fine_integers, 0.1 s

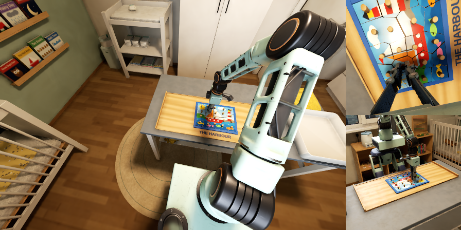R 526 5 37, 0 0 -100, -100 0 0, 10. Base. Camera -11 149 726, 54 11 -83, 20 -98 0
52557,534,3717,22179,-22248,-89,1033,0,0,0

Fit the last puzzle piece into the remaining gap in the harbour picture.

52553,537,3739,22178,-22246,-94,2353,-2,0,-2
